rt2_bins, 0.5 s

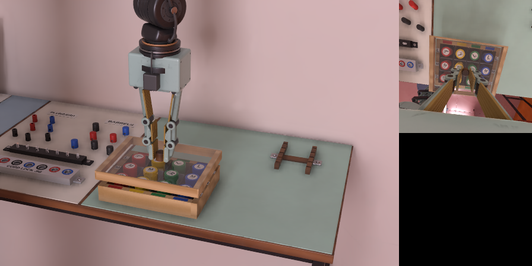R 440 414 109, 0 0 -100, 98 -17 0, 23. Base. Camera 677 -788 740, -11 89 -43, 99 13 2

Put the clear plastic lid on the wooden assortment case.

0 128 128 121 128 128 126 237 128 128 128
